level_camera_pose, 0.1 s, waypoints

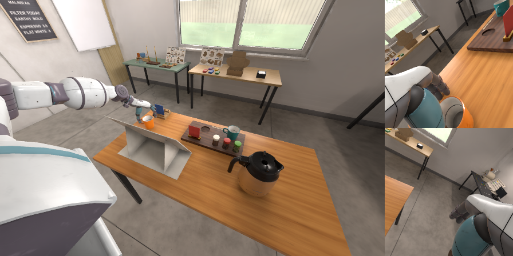R 679 149 -169, 0 100 0, 63 0 77, 119, tips 21 -14 152, 30 130 154, 6 130 155. L -327 563 750, 1 100 0, -78 1 -63, 93, tips 21 -1 153, 30 -115 155, 5 -115 154. Base. Head 39 41. Camera 1448, 0 66 75, 100 0 0
R670537208500600500563500577119t500500500i500500500m500500500 L418641437501600500422501437093t500500500i500500500m500500500 B500500500 E500500

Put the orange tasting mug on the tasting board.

L418644437501600500422501437093 E499500
